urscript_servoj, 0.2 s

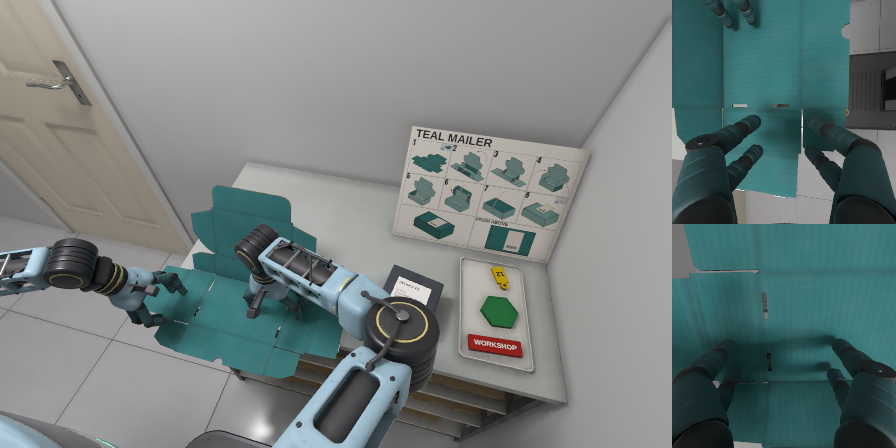R joints 77 31 -96 97 77 -78 -21, 452 -86 827, 0 0 -100, 1 100 0, 99, tips 19 -58 131, 19 58 131, -19 57 131, -19 -58 131. L joints 44 64 -65 133 61 -68 63, 377 137 858, 20 -32 -93, -98 0 -21, 48, tips 18 32 131, 19 -32 131, -19 -32 131, -19 32 131. Torso joints 686. Base. Camera 148 -316 1548, 61 17 -78, 25 -97 -1
servoj([1.3442, 0.5352, -1.6822, 1.6883, 1.3448, -1.3691, -0.3718]) # right
rq_move(29) # right
set_thumb([0.019, -0.058, 0.131]) # right
set_index([0.019, 0.058, 0.131]) # right
set_middle([-0.019, 0.057, 0.131]) # right
set_ring([-0.019, -0.058, 0.131]) # right
servoj([0.7597, 1.1124, -1.1408, 2.3134, 1.0692, -1.1810, 1.0963]) # left
rq_move(146) # left
set_thumb([0.018, 0.032, 0.131]) # left
set_index([0.019, -0.032, 0.131]) # left
set_middle([-0.019, -0.032, 0.131]) # left
set_ring([-0.019, 0.032, 0.131]) # left
set_torso([0.686])
set_base([0.000, 0.000, 0.0000])

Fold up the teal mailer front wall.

servoj([1.3217, 0.5332, -1.6937, 1.6673, 1.3276, -1.3468, -0.3842]) # right
rq_move(27) # right
set_middle([-0.019, 0.058, 0.131]) # right
servoj([0.7340, 0.7962, -1.3724, 2.4337, 0.5149, -1.6034, 1.4755]) # left
rq_move(144) # left
set_middle([-0.019, -0.033, 0.131]) # left
set_ring([-0.019, 0.032, 0.132]) # left
set_base([0.000, 0.000, -0.0001])
